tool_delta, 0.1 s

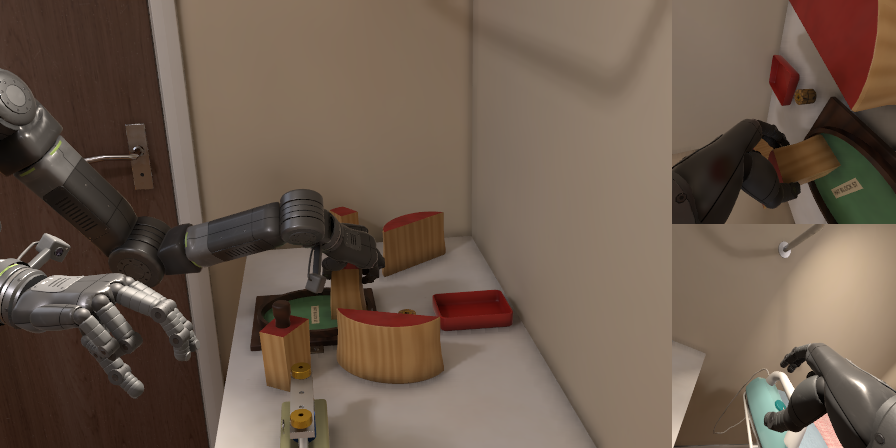R -196 373 639, 61 77 -21, 72 -64 -25, 70, tips 15 4 125, 23 89 126, 6 89 125, -10 40 66, -22 39 59. L -11 559 1239, -20 72 67, -98 -12 -16, 51, tips 14 -13 124, 24 -78 125, 6 -80 125, -10 -43 55, -22 -42 51. Base. Camera 653, -2 35 94, 100 6 0

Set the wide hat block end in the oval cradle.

R500500500500500500501t500500500i500500500m500500500r500500500l500500500 L500500500500500500486t501493499i499503500m500503499r500501500l501501501 B500500500
